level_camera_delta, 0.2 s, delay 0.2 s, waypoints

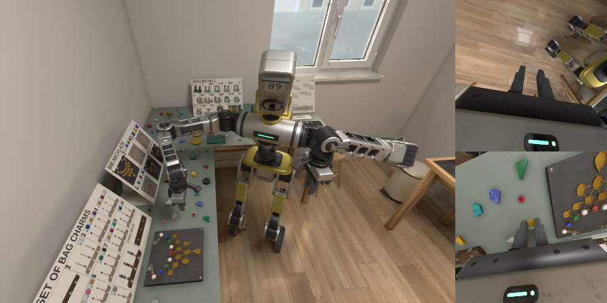R -207 773 572, 0 100 -1, 2 -1 -100, 15. L 280 560 490, -1 100 0, -13 0 99, 24. Base. Camera 877, -1 63 78, 100 1 0

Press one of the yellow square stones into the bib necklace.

R500500500500500500485 L501500499500499500500 B549502544
